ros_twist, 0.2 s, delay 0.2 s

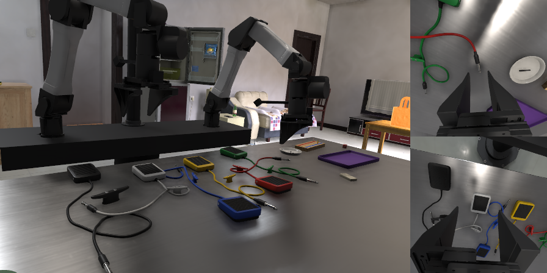R 308 -132 965, -1 -2 -100, -15 99 -2, 75. L 389 360 871, 10 0 -100, -62 78 -6, 34. Camera 1053 -434 1088, -80 57 -22, 57 82 7

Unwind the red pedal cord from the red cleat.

right_twist: {linear: {x: 0.000, y: 0.000, z: 0.000}, angular: {x: 0.00, y: 0.00, z: 0.00}}
right_gripper: {position: 0.075}
left_twist: {linear: {x: -0.011, y: -0.009, z: -0.054}, angular: {x: -0.02, y: 0.02, z: 0.16}}
left_gripper: {position: 0.034}
